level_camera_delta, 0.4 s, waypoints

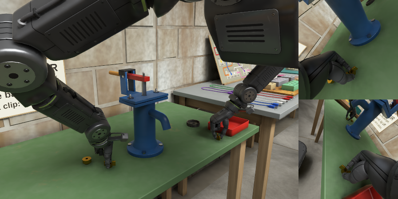R 272 400 853, 0 100 0, -100 0 -1, 2, tips 13 28 104, 13 49 105, 6 37 55, -8 33 49, -18 33 45. L -141 400 665, 0 100 0, 4 0 -100, 3, tips 13 -26 104, 13 -47 106, 5 -37 54, -8 -34 49, -18 -33 44. Base. Camera 414, -1 27 96, 100 2 0

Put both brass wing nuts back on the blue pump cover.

R500424501500500500498t501513496i502486495m500501497r500501498l500501498 L499424501500500500497t501487496i502512495m500499499r499499499l500499499 B500500500
